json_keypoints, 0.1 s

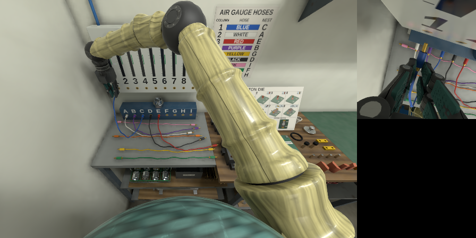R 851 231 1139, 6 -1 -100, -19 -98 0, 13. Base. Camera 131 -16 1564, 70 -14 -70, -19 -98 0
{"arm": {"points": [843.4, 231.9, 1258.7, 853.7, 246.7, 1138.9, 847.5, 214.4, 1138.9]}, "base": [0.0, 0.0, 0.000]}

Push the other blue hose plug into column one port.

{"arm": {"points": [848.2, 234.0, 1259.5, 857.2, 242.4, 1139.7, 853.5, 222.8, 1139.7]}, "base": [0.1, 0.0, 0.000]}
